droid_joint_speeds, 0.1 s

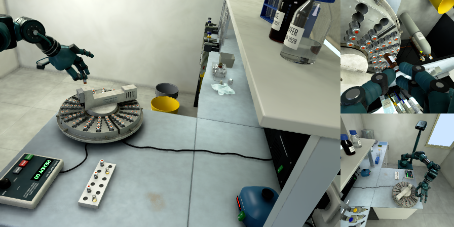R joints -18 49 48 54 45 -46, 824 44 1064, 49 -44 -75, 87 33 37, 1, tips 0 -12 144, 35 83 143, 12 10 147, -12 5 145, -35 83 143. Camera -46 -367 1525, 83 5 -55, 14 -99 11

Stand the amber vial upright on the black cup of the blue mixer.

[0.20, -0.49, 0.61, -0.25, -0.09, 0.46, 1.00, 0.000, 0.000, 0.000, 0.000, -0.018, 0.006, 0.000, 0.000, 0.000, 0.000, 0.000, 0.000, 0.000, -0.018, 0.006]
